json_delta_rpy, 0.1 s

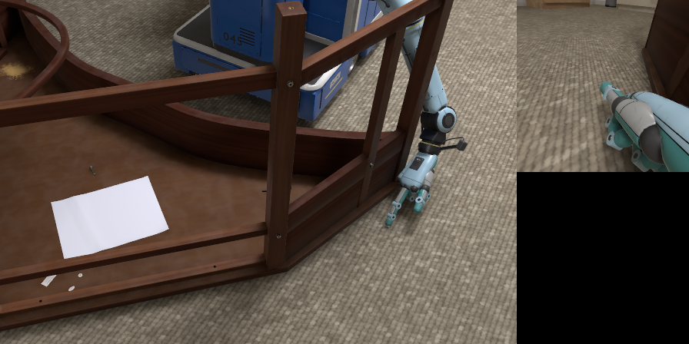R 474 710 11, 13 47 -88, 90 -43 -10, 0, tips 66 124 88, 24 50 75, 5 183 121, -12 45 70, -28 44 65. Camera 1666 823 1287, -60 -34 -72, -51 86 2

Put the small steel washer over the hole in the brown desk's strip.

{}
